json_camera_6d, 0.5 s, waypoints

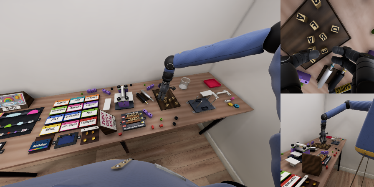R 206 33 879, 0 67 75, -48 66 -58, 32, tips 0 -33 159, 15 21 160, -15 23 160. Base. Camera 755, 0 -67 -74
{"arm": {"position": [0.206, 0.033, 0.879], "rotation": [0.880, 0.352, -0.320, -0.475, 0.658, -0.584], "gripper": 0.032, "thumb": [0.000, -0.033, 0.159], "index": [0.015, 0.021, 0.160], "middle": [-0.015, 0.023, 0.160]}, "base": [0.000, 0.000, 0.000]}

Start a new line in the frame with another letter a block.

{"arm": {"position": [0.257, 0.016, 0.924], "rotation": [0.947, 0.235, -0.218, -0.321, 0.713, -0.623], "gripper": 0.018, "thumb": [0.000, -0.021, 0.159], "index": [0.015, 0.020, 0.160], "middle": [-0.015, 0.020, 0.160]}, "base": [0.000, 0.000, 0.000]}
